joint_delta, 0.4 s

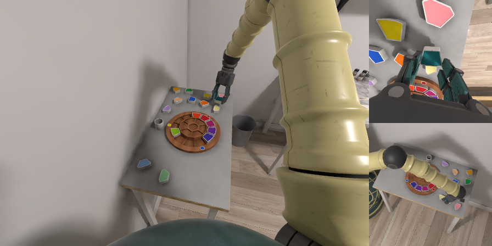R joints 129 15 -13 82 11 -59 28, 791 -445 61, -15 21 -97, -81 -59 0, 48. Torso joints 537. Base. Camera 129 -26 608, 68 -22 -70, -30 -95 0

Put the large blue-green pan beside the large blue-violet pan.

R567462511630502560502492 B500500500
